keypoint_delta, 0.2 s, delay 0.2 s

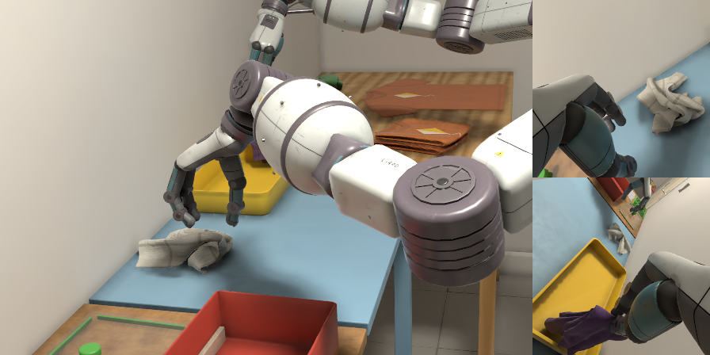R -46 422 1924, -30 95 9, -28 0 -96, 0, tips 21 45 154, 30 64 155, 6 64 154. L -127 508 1288, 0 100 0, 95 0 -30, 51, tips 21 -22 153, 30 -94 155, 6 -94 155. Base. Camera 645, -2 33 94, 100 6 0

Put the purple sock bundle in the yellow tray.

R488551462499501499499500499t505540481i499473487m501489494 L500500500496500502504500499t500500500i500500500m500500500 B500500500
